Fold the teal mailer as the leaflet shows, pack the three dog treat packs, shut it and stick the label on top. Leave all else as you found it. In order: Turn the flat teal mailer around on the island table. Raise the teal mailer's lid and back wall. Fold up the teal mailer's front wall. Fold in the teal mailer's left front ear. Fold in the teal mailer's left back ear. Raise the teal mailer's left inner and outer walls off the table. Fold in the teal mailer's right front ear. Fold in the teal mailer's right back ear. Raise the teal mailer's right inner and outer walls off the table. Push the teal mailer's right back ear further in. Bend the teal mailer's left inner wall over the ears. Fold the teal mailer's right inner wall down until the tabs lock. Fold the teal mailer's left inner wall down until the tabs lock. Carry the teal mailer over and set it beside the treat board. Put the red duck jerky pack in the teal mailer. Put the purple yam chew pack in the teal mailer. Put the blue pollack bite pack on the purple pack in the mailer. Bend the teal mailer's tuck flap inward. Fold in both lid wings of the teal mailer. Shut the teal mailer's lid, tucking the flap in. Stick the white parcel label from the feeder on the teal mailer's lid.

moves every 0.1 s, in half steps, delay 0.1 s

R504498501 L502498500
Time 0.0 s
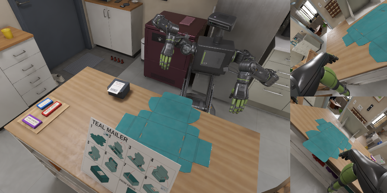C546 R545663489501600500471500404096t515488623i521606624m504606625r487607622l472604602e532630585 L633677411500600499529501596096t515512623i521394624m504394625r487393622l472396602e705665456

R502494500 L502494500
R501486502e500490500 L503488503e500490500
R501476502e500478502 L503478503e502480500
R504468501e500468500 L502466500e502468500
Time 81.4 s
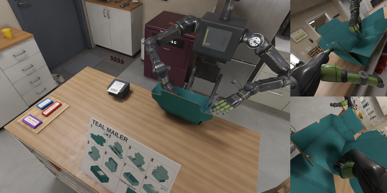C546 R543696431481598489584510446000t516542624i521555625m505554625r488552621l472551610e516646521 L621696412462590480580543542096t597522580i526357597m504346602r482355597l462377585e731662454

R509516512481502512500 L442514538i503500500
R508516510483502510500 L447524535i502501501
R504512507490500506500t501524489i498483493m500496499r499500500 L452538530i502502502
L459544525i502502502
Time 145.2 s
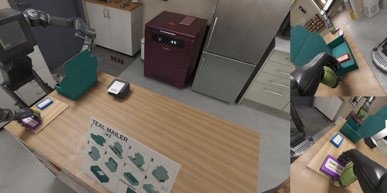C546 R337707395500600500547500588052t515511624i521578625m504579625r488578622l473577609e258642391 L395682514500600500530500595030t515476625i521431626m504431625r487430622l472428609e366646598

Rt500512499i500496500m500500499r500499500
Rt500518498i500493499m500499499
Rt500516498m500497500
Rt500515498i500491499m500495500r500498499l500498500
Rr500497499
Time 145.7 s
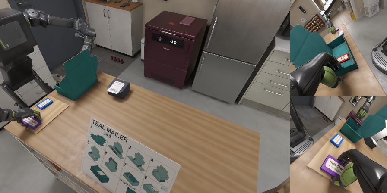C546 R337707395500600500547500588050t516514624i521578625m504579625r488579622l472576609e258642391 L395682514500600500530500595030t515476625i521431626m504431625r487430622l472428609e366646598

Rl500499500
Rr500498500
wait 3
R500492502
R500478502
R498450501e497476493
R498416501e496462489
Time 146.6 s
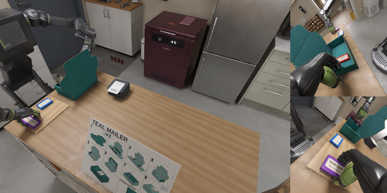C546 R337706395500600500547500588050t516514624i521578625m504579625r488579622l472574609e258642391 L395682514500600500530500595030t515476625i521431626m504431625r487430622l472428609e366646598

R498420500
R498460501
hold
hold
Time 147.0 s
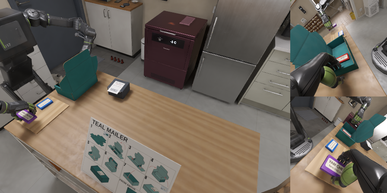C546 R337692395500600500547500588050t516514624i521578626m504579625r488579622l472574609e256636389 L395682514500600500530500595030t515476625i521431626m504431625r487430622l472428609e366646598

R500498502
hold
R506480518
R523450544
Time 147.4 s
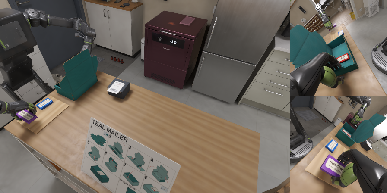C546 R337692395500600500547500588050t516514624i521578626m504579625r488579622l472574609e256636389 L395682514500600500530500595030t515476625i521431626m504431625r487430622l472428609e366646598

R535438570
R540448585500498500500t499515498i499491499
R538470595e536494506
R536488601e543496508
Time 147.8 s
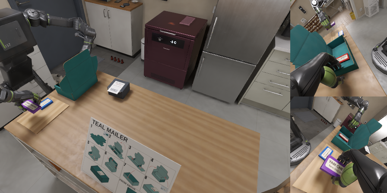C546 R343682408500600500546500589050t516514624i521578626m504579625r488579622l472574609e260633390 L395682514500600500530500595030t515476625i521431626m504431625r487430622l472428609e366646598

R536498601 Le502496499
R538502601
R543502596
R550504596
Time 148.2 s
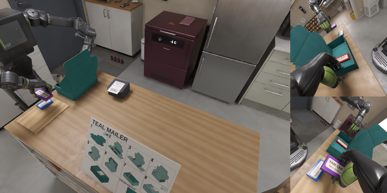C546 R351681427500600500546500589050t515514624i521578626m504579625r487579622l472574609e270633392 L395682514500600500530500595030t515476625i521431626m504431625r487430622l472428609e366645598

R554502593
R555502591e577504540
R557502589e579500547
R558504587e578500553
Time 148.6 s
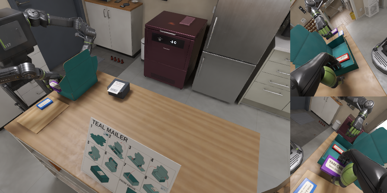C546 R364682450500600500546500589050t515514624i521578626m504579625r487579622l472574609e286635399 L395683514500600500530500595030t515476625i521431626m504431625r487430622l472428609e366645598

R552522576
R541550555
R527574527
R515590506
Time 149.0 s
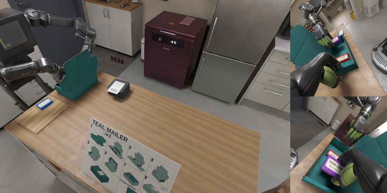C546 R376688466500600500546500589050t515514624i521578626m504579625r487579622l472574609e300638410 L395683514500600500530500595030t515476625i521431626m504431625r487430622l472428609e366645599

R505578495
R499548496
R499528498e504512509
R498522501500500500500e503504507
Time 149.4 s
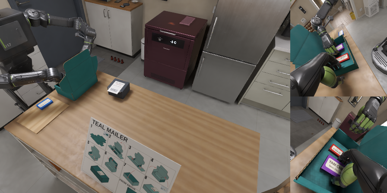C546 R379704467500600500546500589050t515514624i521578626m504579625r487579622l472574609e301646415 L395683514500600500530500595030t515476625i521431626m504431625r487430622l472428609e366645599

R496516499e503506507
R496506499
hold
hold
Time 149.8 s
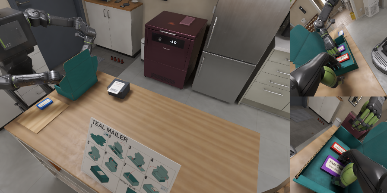C546 R379708467500600500546500589050t515514624i521578626m504579625r487579622l472574609e301647416 L395682514500600500530500595030t515476625i521431626m504431625r487430622l472428609e366645599

hold
hold
hold
R497496497
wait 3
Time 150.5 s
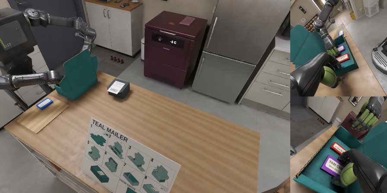C546 R379708467500600500546500589050t515514624i521578626m504579625r487579622l472574609e301647415 L395683514500600500530500595030t515476625i521431626m504431625r487430622l472428609e366645599

Rt500507499i500495499m500498499r500499500
Rt500499500i500499500m500499500r500499500
Rt500498500i500502500m500502500r500502500l500502500
Rt500497500i500505500m500505500r500505500l500505500
Rt500491500i500512500m500511500r500511500l500513500
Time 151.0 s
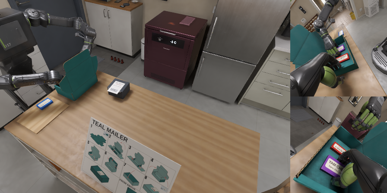C546 R379708467500600500546500589054t515511624i521579626m504580625r487580622l472575609e301647415 L395683514500600500530500595030t515476625i521431626m504431625r487430622l472428609e366645599

Rt500491500i500511500m500510500r500510500l500514500
Rt500494500i500507500
Rt500499500l501503499
Rl500502499
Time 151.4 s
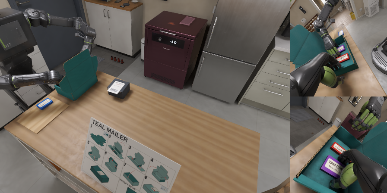C546 R379708467500600500546500589073t515503624i521590626m504590625r487590622l472589609e301647415 L395683514500600500530500595030t515476625i521431626m504431625r487430622l472428609e366645599

hold
R496486499
R496468499
R494446499
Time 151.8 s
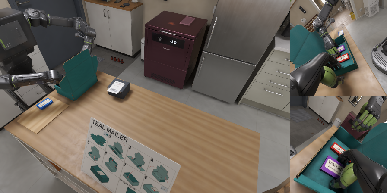C546 R379706467500600500546500589072t515503624i521590626m504590625r487590622l473588609e301647415 L395683514500600500530500595030t515476625i521431626m504431625r487430622l472428609e366645599

R486428499
R480414497
R478412499e495456478
R468432478502508500500e475460465
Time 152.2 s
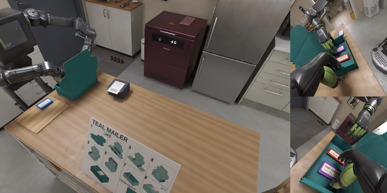C546 R376690467500600500546500589072t515503624i521590626m504590625r487590622l473588609e300640411 L395683514500600500530500595030t515476625i521431626m504431625r487430622l472428609e366645599

R451464444500524500500
R439486418500536500500
R434492413500538500500
R432492412500538500500
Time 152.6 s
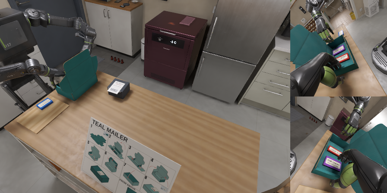C546 R365683454500600500563500578072t515503624i521590626m504590625r487591622l473588609e288634400 L395683514500600500530500595030t515476625i521431626m504431625r487430622l472428609e366645599

R435492415500538502500
R446498432500542502500e420486471
R464506461500548502500e443486481
R477512482500552500500
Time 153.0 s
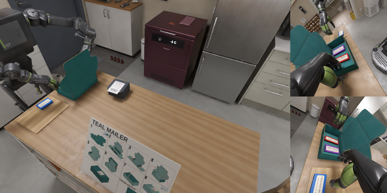C546 R353683438500600500584500555072t515503624i521590626m504590625r487591622l473588609e267631391 L395682514500600500530500595030t515476625i521431626m504431625r487430622l472428609e366645599

R480514489500552500500
R480512489500554502500
R480512489500556502500
R480512487500554500500
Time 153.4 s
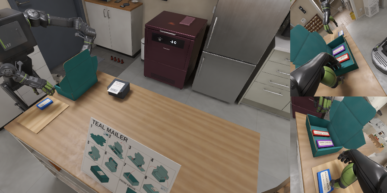C546 R349686435500600500598500518072t515503624i521590626m504590625r487591622l473588609e260632389 L395682514500600500530500595030t515476625i521431626m504431625r487430622l472428609e366646598

R480512487500554500500
R480512487500554500500
R482512490500554500500
R480514489500554500500
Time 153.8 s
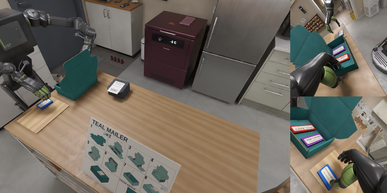C546 R345689432500600500597500477072t515503624i521590626m504590625r487591622l473588609e259635390 L395682514500600500530500595030t515476625i521431626m504431625r487430622l472428609e366646598

R480514489500554500500
R486510491500542500500e519510506
R493502496500520500500
R496498499
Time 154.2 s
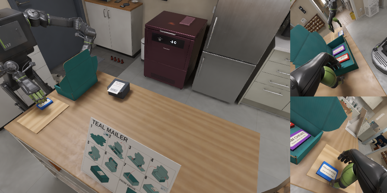C546 R342692430500600500584500446072t515503624i521590626m504590625r487591622l473588609e262639391 L395682514500600500530500595030t515476625i521431626m504431625r487430622l472428609e366646598

hold
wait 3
R500500502
hold
hold
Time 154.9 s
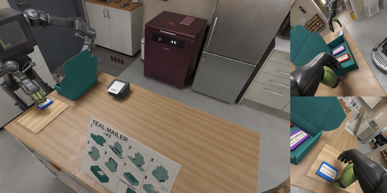C546 R342692430500600500584500445072t515503624i521590626m504590625r487591622l473588609e263639391 L395682514500600500530500595030t515476625i521431626m504431625r487430622l472428609e366645598

hold
R494524507
R493550511
R493554511
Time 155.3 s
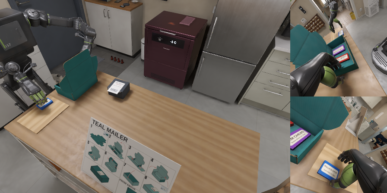C546 R341696431500600500584500445072t515503624i521590626m504590625r487591622l473588609e263640391 L395682514500600500530500595030t515476625i521431626m504431625r487430622l472428609e366645598

R496544507
R497538503
R498532501
R498518500
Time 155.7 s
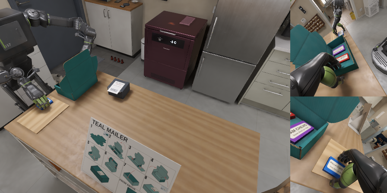C546 R341705432500600500584500445072t515503624i521590626m504590625r487591622l473588609e263646393 L395682514500600500530500595030t515476625i521431626m504431625r487430622l472428609e366645598

hold
hold
Rt500505500i500496500m500495500r500496500l499498500
Rl499498500
R498500500t500505500i500496500r500495500l499499499
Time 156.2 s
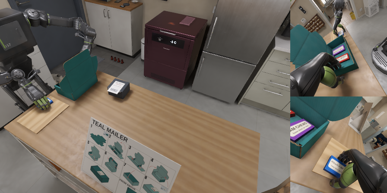C546 R341707432500600500584500445068t515505624i521588626m504588625r487589622l473585610e263647393 L395682514500600500530500595030t515476625i521431626m504431625r487430622l472428609e366645598

Rt500505500i500496500m500495500r500495500l500502499
Rt500505500i500496500m500495500r500495500l499503498
Ri500496500r500495500l499503498
Rt500504500i500496500m500495500r500495500l499508498
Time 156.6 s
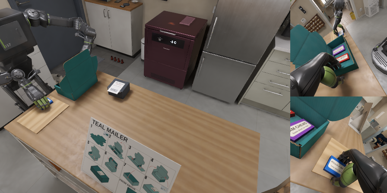C546 R341707432501600500584500445057t515511624i521584626m504583625r487583622l473582611e263647393 L395682514500600500530500595030t515476625i521431626m504431625r487430622l472428609e366645598

Rt500504500i500495500m500495500r500495500
Rt500504500m500495500r500495500
Rt500499500i500495500m500501500r500500499
Ri500495500m500501500r500501500
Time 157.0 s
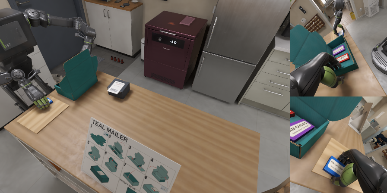C546 R341707432501600500584500445052t515513625i521581626m504579625r487578622l472590609e263647393 L395682514500600500530500595030t515476625i521431626m504431625r487430622l472428609e366645598

Rt499500500i501500500m501500500r500499500
Rt500507500i500498500m500498500r500499500
Rt501513499i500495500m500496500r500498500
Rt501516498i500493499m500496499r500498500
